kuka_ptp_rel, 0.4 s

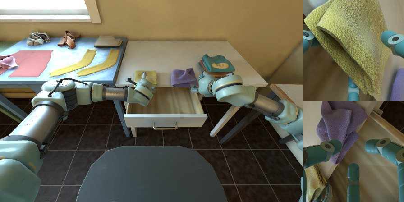R joints 58 52 -60 128 59 -100 -83, 570 -244 884, 79 0 -61, -61 0 -79, 36, tips 0 -26 146, 22 13 147, -22 13 147. L joints 77 18 -102 97 38 -91 -54, 663 38 811, 88 -1 -47, 47 0 88, 80, tips 0 48 147, 42 -24 147, -41 -24 147. Torso joints 261. Base. Head 0 49. Camera 104 -1 1294, 66 0 -75, 0 -100 0

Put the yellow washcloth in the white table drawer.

R: GRIP(35.7)
L: PTP_REL {A1 0.09, A2 -0.02, A3 0.02, A4 -0.15, A5 0.04, A6 0.18, A7 -0.14}
L: GRIP(60.5)
L: SET_thumb({thumb_x 0.0, thumb_y -10.8, thumb_z -1.1})
L: SET_index({index_x -12.9, index_y 7.0, index_z -2.6})
L: SET_middle({middle_x 12.4, middle_y 7.2, middle_z -2.3})
